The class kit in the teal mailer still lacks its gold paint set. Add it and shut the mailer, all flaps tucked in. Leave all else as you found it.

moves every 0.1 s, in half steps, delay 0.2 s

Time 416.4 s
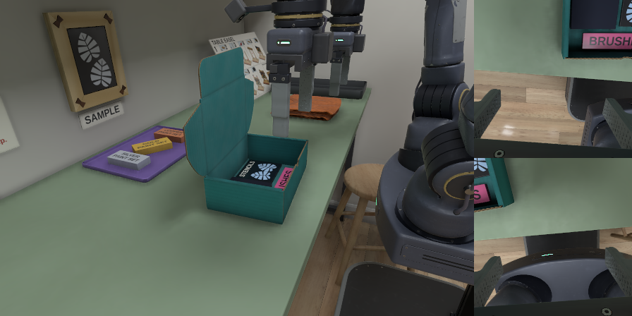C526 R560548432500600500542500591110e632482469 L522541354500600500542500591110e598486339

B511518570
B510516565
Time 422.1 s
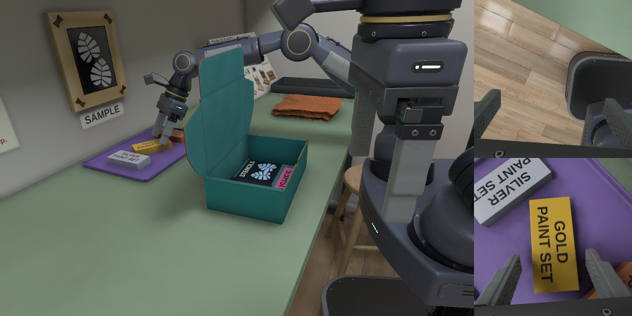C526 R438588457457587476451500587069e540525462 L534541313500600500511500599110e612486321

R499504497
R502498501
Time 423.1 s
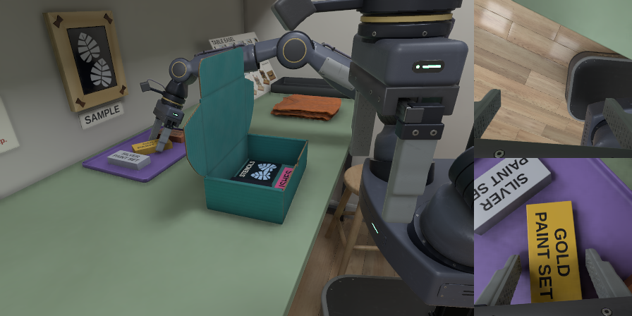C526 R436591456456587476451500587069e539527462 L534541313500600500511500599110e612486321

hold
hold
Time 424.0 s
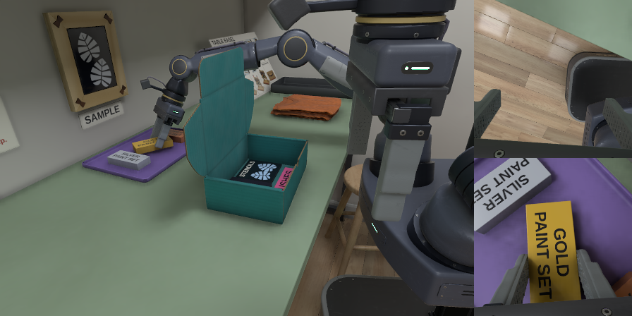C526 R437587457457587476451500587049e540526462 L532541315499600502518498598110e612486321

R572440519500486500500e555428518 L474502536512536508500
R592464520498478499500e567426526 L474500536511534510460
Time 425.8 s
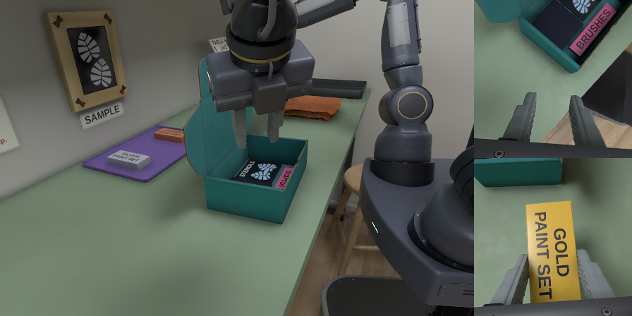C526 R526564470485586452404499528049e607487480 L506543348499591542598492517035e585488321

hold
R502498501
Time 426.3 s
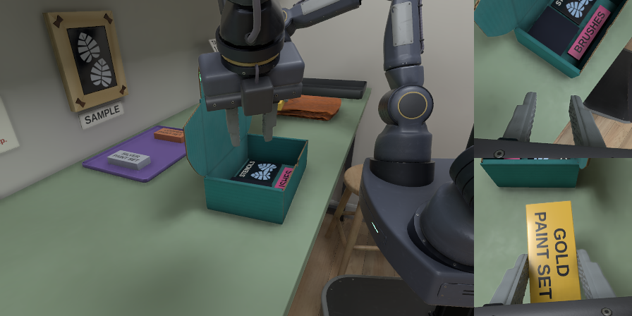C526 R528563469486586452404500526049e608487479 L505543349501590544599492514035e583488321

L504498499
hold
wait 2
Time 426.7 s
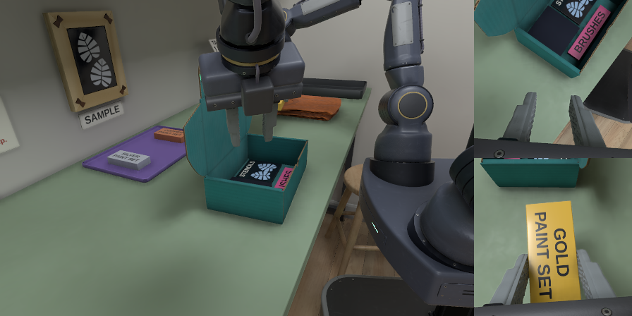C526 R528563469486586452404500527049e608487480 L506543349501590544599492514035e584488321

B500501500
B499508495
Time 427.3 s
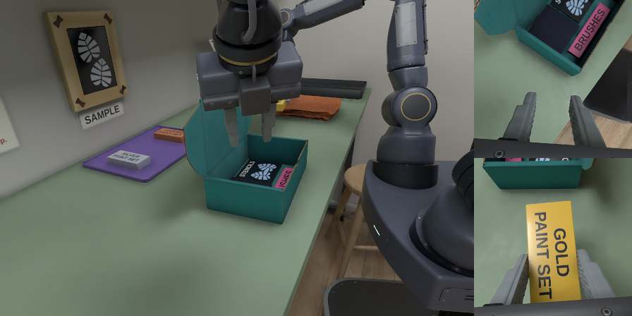C526 R530564466485586452404500529049e609487476 L505543347502590544599493512035e583488318

B493561462
B494560462
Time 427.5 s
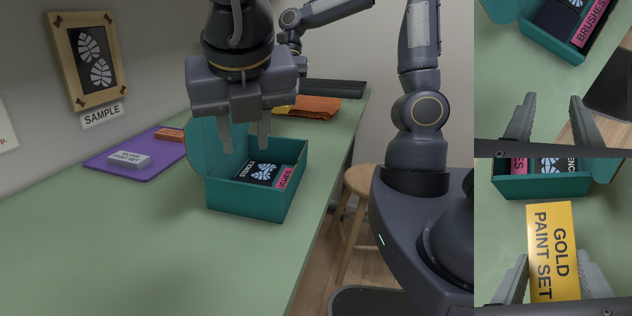C526 R533563459483586453406500533049e612487467 L502543341504590544599492507035e579488310

B494555466
B495544472
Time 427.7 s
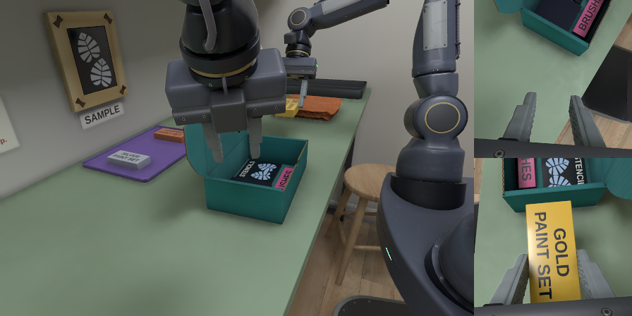C526 R537563448480586454408500540049e618487448 L499543333507590543600493500035e572488295

B496532480
B498516489
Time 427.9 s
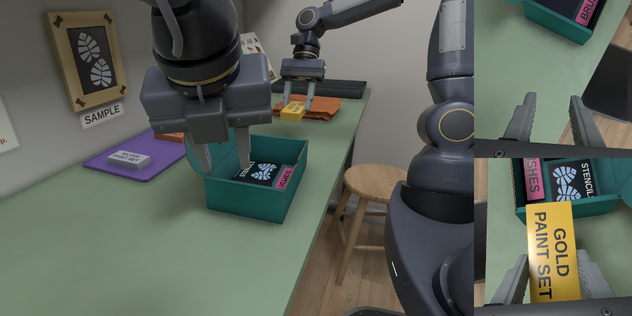C526 R540563442478587455410500544049e620487438 L496543328509590543600492496035e568488287

hold
hold
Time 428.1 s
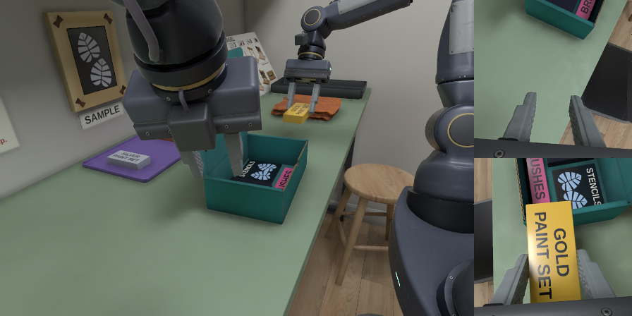C526 R540563439477587456411500545049e621487434 L495543326510590543600492494035e566488284

hold
hold
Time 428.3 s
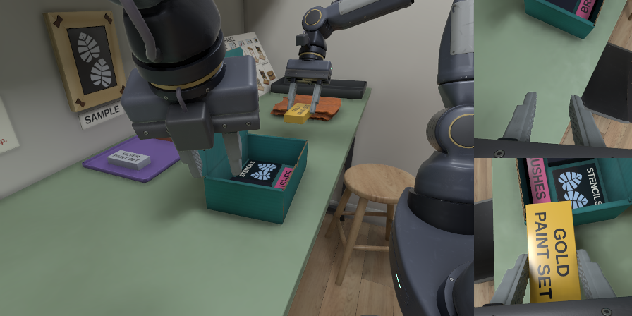C526 R541564440477586455411500546049e621487434 L495543327510590543600492494035e566488284

hold
hold
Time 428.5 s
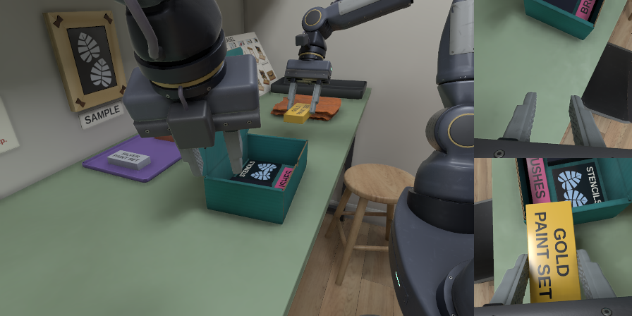C526 R541564440477586455411500546049e621487434 L495543327509590543600492494035e566488284

R499498496 L501498503
R488500477500498500500 L494500513502504501500
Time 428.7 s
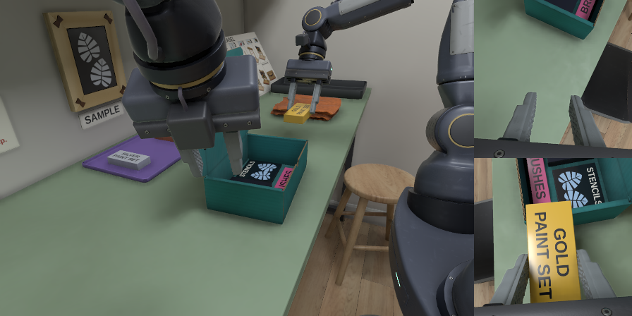C526 R541563440477586455411500545049e621487434 L495543327509590543600492494035e566488284

R475504454 L484500522502508501500
R464506438500496500500 L479500527504508501500
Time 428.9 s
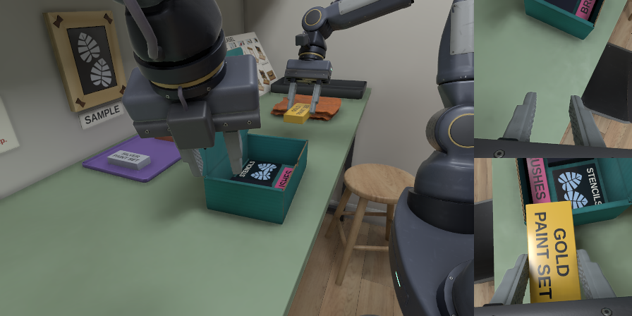C526 R540563438477586455411500545049e621487434 L494543328510590543599493493035e565488284

R458504429 L479500531503508503500
R455504424500496500500 L476500534503510503500
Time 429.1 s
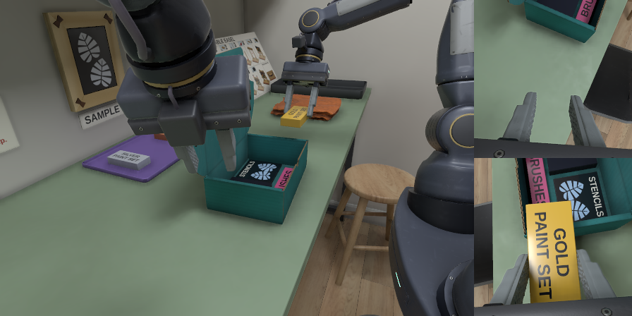C526 R537564433478587455410500545049e620487434 L492543330511589543599493490035e563488285

R454506422500496500500 L474500540504512501500
R454506422500496500500 L472502541506514502500
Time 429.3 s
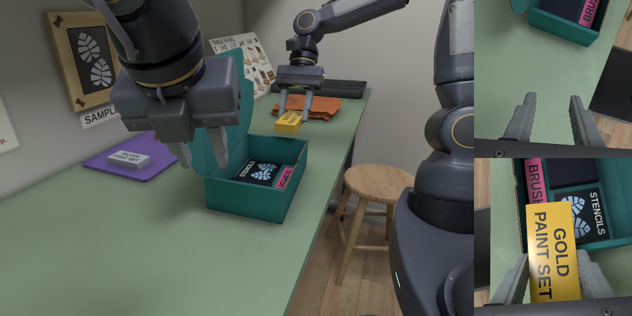C526 R531565423479587455410500543049e615487434 L489543334512589544599494486035e558490287

R456504422500496500500 L472502539505514504500
R456504422499496502500 L472500539505512504500
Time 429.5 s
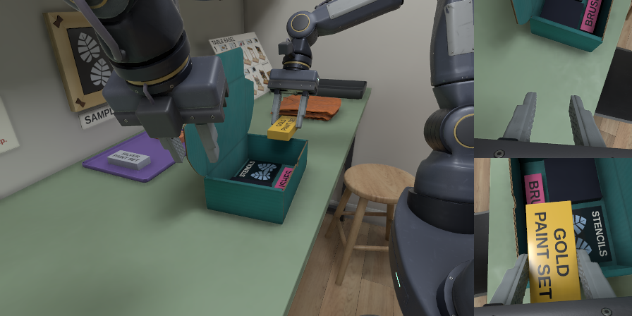C526 R527566417479587455409500542049e613487434 L487544337513588545598494482035e556490288

R455508424499496502500 L472500539506512502500
R458518429500496500500 L472502541504512501500
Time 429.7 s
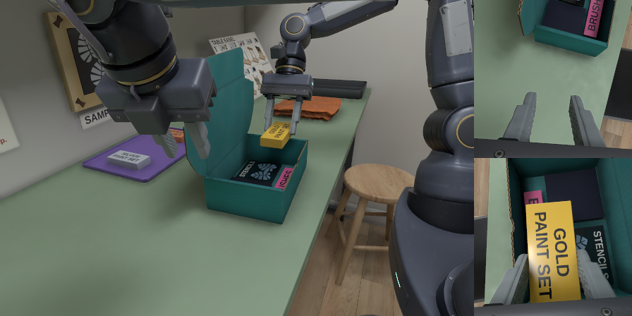C526 R522566409480587455408500540049e609487434 L484544341514588546597496477035e551492290

R463528439500496500500 L472502539503512503500
R473544455499496502500 L477500537503510503500
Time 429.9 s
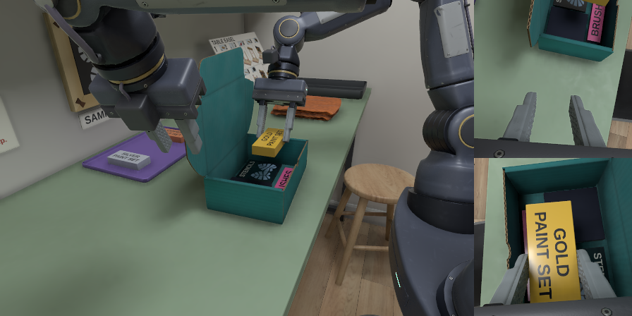C526 R517568401481587454408500539049e603488433 L480544346516587547596497473035e547494292

R482558471 L482498528504508501500
R492566487 L483500526504508501500
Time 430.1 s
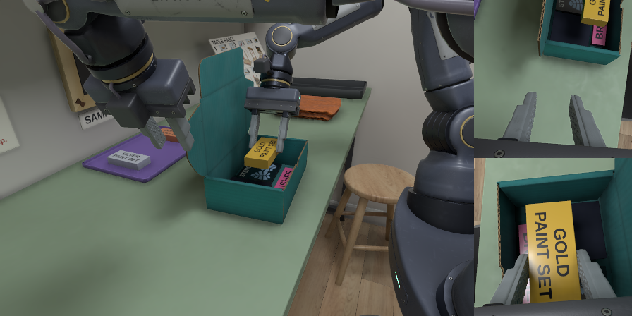C526 R513573394482587454407500537049e595490431 L477544351517587547595498468035e540497296

R497562495 L484500524504508501500
R502548501 L491500516
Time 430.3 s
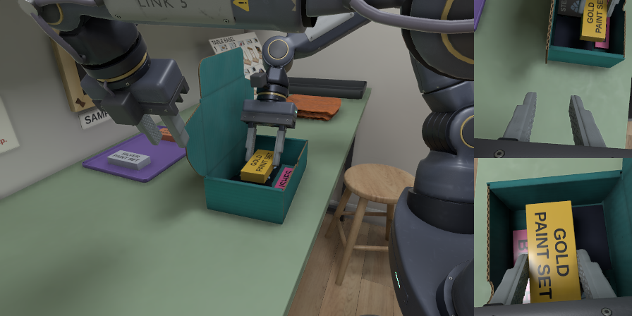C526 R512580392481587454407500537049e591492432 L475544353519586547594499465035e538499298

R504528501
R504514501
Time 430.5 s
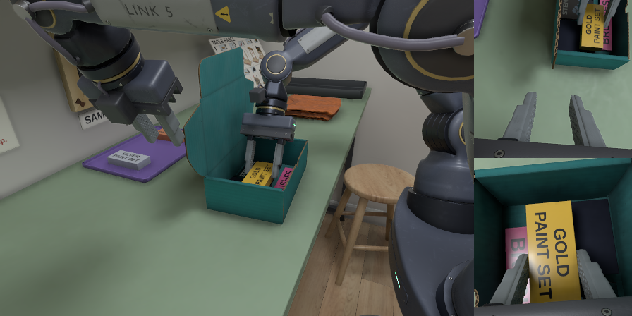C526 R511585392482587454407500537049e589492432 L473545355519586548593499463035e536500299

L502498501
hold
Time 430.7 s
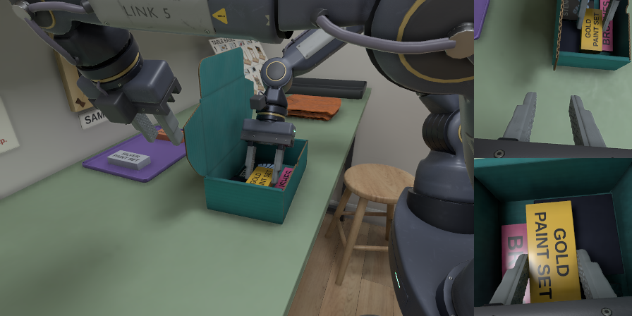C526 R512587392481587454407500537049e587493432 L473545355519586548593499463035e536501300

hold
hold
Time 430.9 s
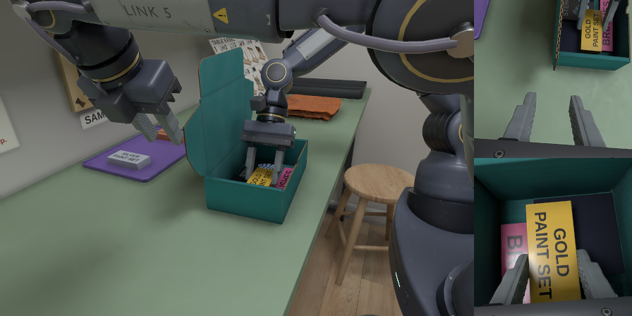C526 R512588393481587454407500537049e587493433 L473545355519586548593499464035e535501300

hold
hold
L502498501
hold
hold
R503500499500500500513
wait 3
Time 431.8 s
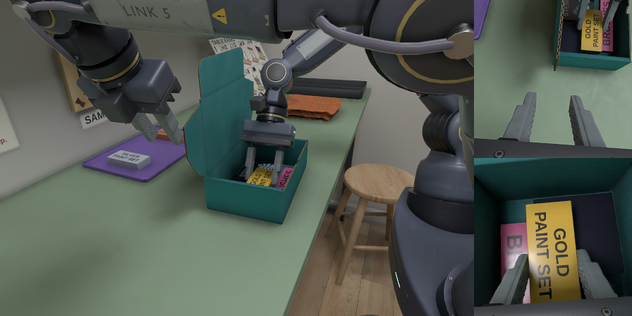C526 R512588393481587454407500537049e587493432 L473545356519586548593499463035e535501300

R502498501
hold
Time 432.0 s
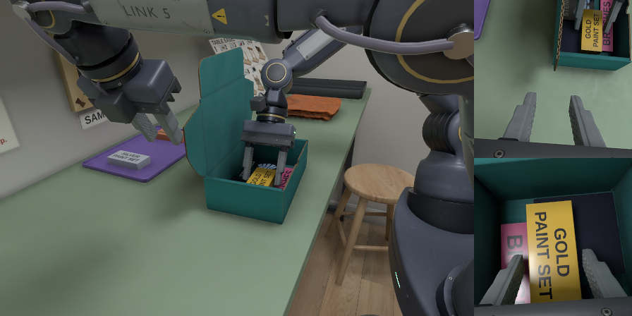C526 R512588392481587454407500537062e587493432 L473545356519586548593499463035e535501300

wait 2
R503480499
R503450499
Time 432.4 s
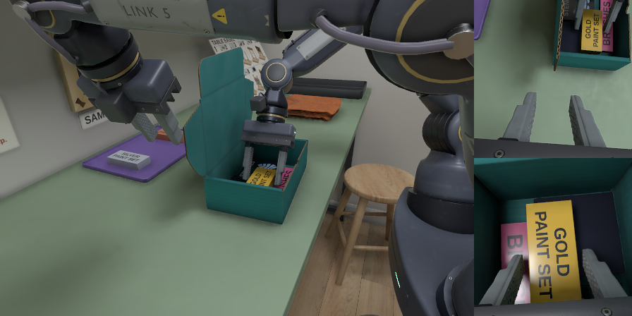C526 R512588393481587454407500537062e587493433 L473545356519586548593499464035e535501300

R506422500
R510404501
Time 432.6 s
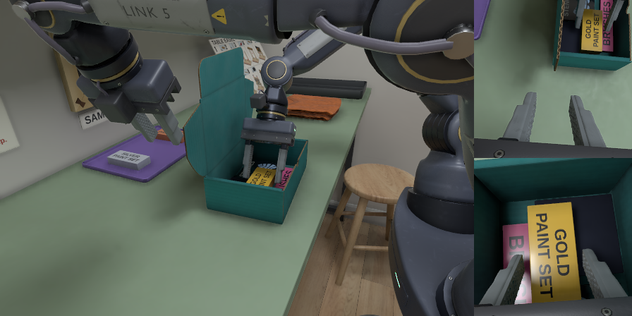C526 R512585392481587454407500537062e588493432 L473545356519586548593499464035e535501300

R515404520503500499500
R520420549508500496500
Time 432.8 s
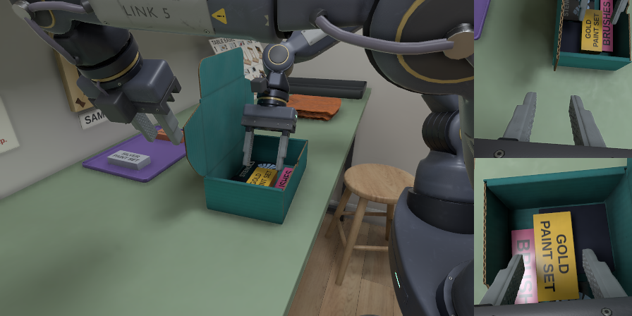C526 R513573393481587454407500537062e595490431 L473545355519586548593499463035e535501300

R526436574510500495500
R531454590513500494500
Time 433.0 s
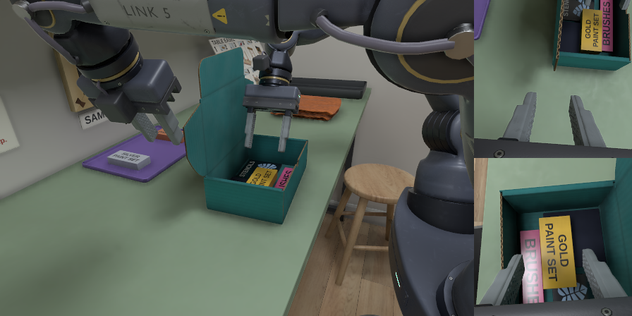C526 R514564397482588456407500537062e599489431 L473545355519586548593499463035e535501300

R533464597515500494500
R532466601515500494500
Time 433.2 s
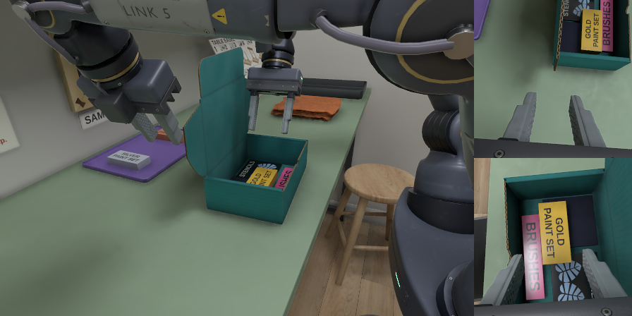C526 R517559406484590460407500537062e603488432 L473545356519586548593499463035e535501300

R533464599515500494500
R533466599515500494500
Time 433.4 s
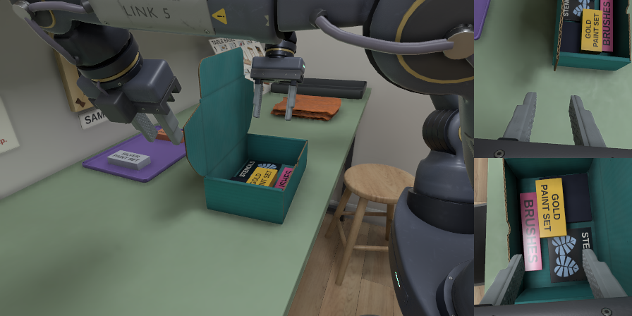C526 R521556417486592465407500537062e606488433 L473545356519586548593499463035e535501300

R533466599515500494500
R533466599515500494500
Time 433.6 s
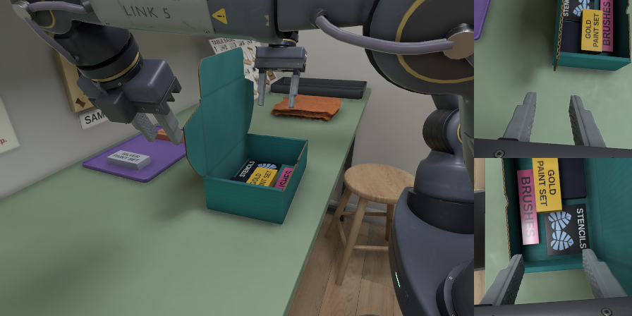C526 R524552427488594469407500537062e609487434 L473545356519586548593499464035e535501300

R521468595513500494500 L506500508
R501472593e467508506 L510504520
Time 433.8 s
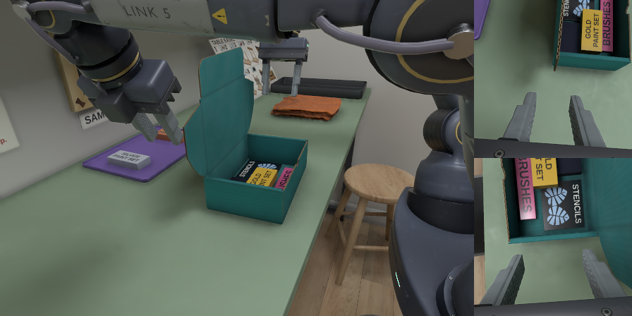C526 R526549435489596473407500537062e609487434 L473545356519586548593499464035e535501300

R468482578 L513508530
R433494552495500503500 L515510532
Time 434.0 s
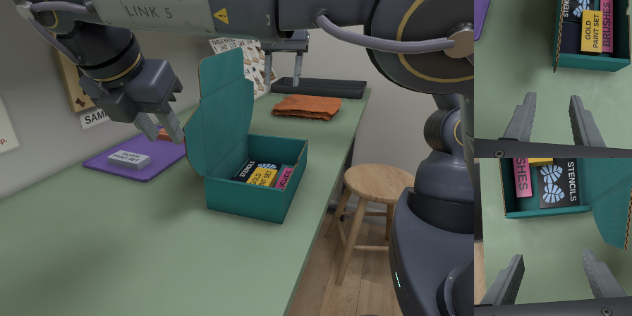C526 R528546446491597477407500537062e609488435 L474545357519586548593499464035e535501300

R420506518490500505500 L515508532
R434514483492500506500 L515508532
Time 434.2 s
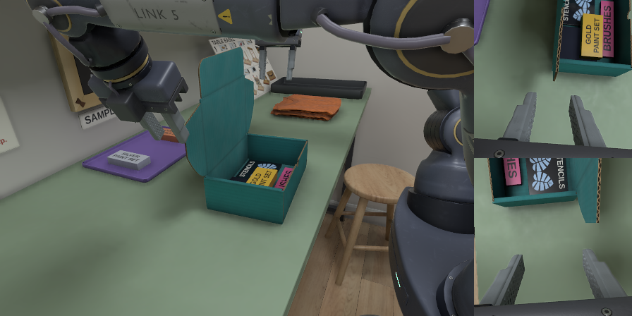C526 R523544453491597476407500537062e603489436 L475546360519586548593499463035e536500301

R453516457495500503500 L517508533501502503500
R471516446 L517508533
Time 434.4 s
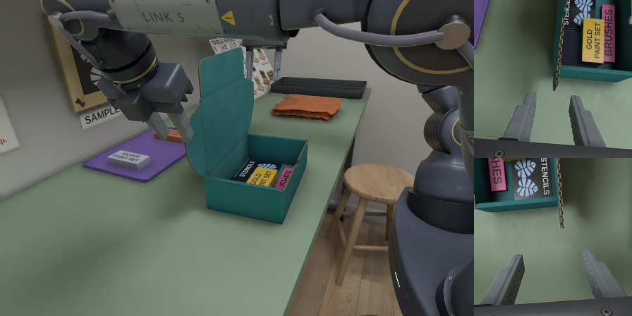C526 R513546454489595472407500537062e592494438 L477547365519586548593499463035e536500303

R483512456 L513506525
L508502513
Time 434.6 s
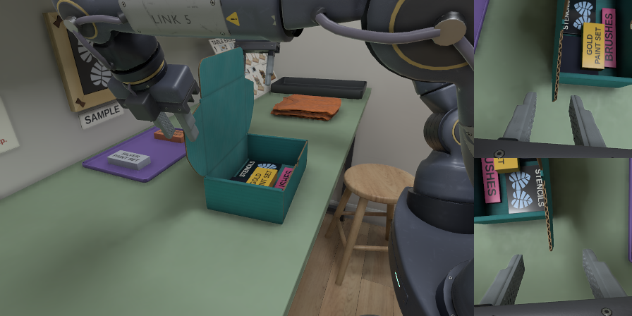C526 R510548448489595471407501537062e590494437 L478548368519586548593501463035e537499303

R500500494 L503498503
hold
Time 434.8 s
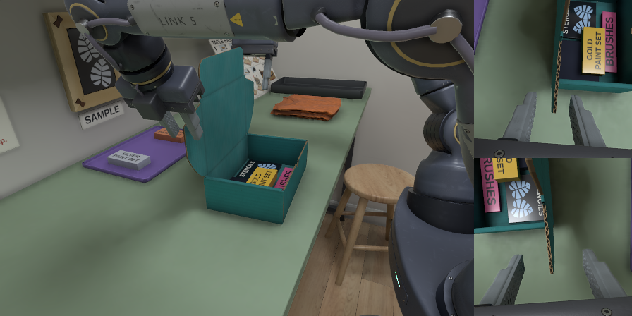C526 R509549446489595471407501537062e590494437 L479549370519586548593500463035e537499304

hold
hold
R502500501501500503460 L503500499500500500465
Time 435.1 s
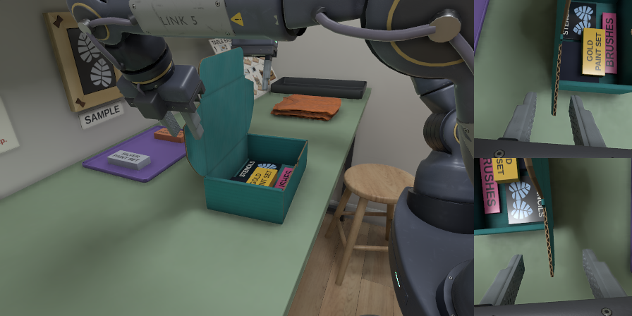C526 R509549445489595471407501537062e590494437 L479549370519586548593500463035e537499304

R504502501501500503460 L503502499
R504500499500500500460
L503500499
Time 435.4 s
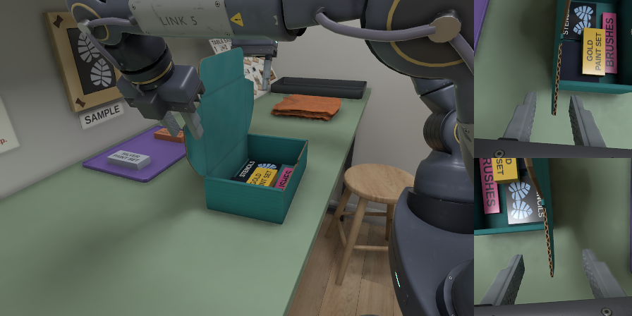C526 R509549445488595472407499537062e590494437 L479549370519586548593500463035e537499304

R501498498500500500460
R503500499500500500464
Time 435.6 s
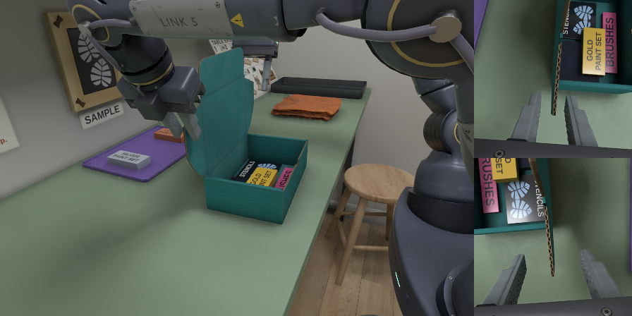C526 R509549446488595472407500537043e590494437 L479549370519586548593500463010e537499304

hold
R502498501
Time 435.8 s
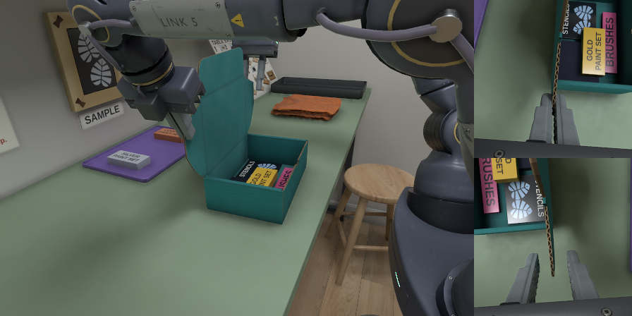C526 R509549445488595472407500537022e590494437 L479549370519586548593500463002e537499304

hold
hold
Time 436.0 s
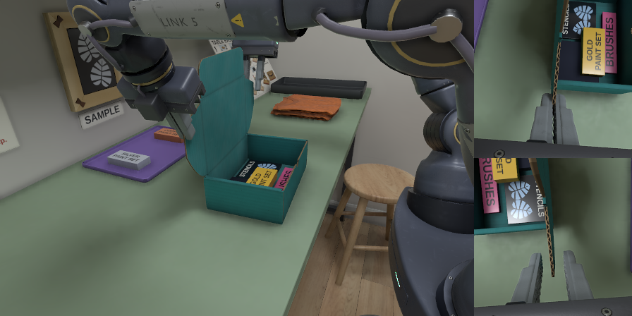C526 R509549445488595471407500537022e590494437 L479549370519586548593500463001e537499304

hold
hold
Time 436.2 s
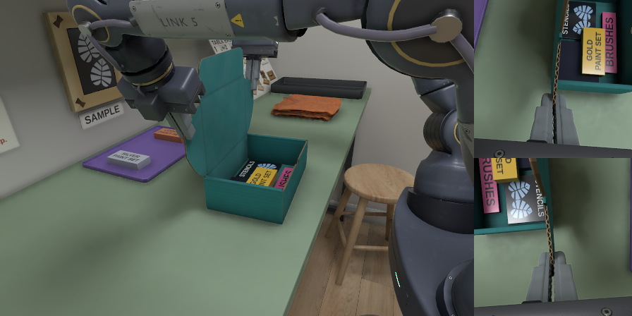C526 R509549446489595471407500537002e590494437 L479549370519586548593500463001e537499304

R503498497500506500500 L505498497500494500500
R508500496500512500500 L508498496500486500500
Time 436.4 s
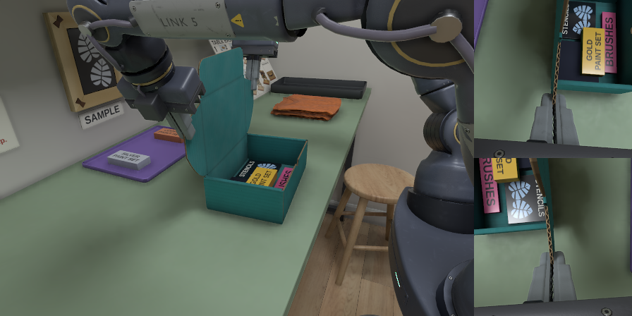C526 R509549446489595471407500537002e590494437 L479549370519586548593500463001e537499304

R513500494500522500500 L512498496500476500500
R515500492500532500500 L516498497500468500500
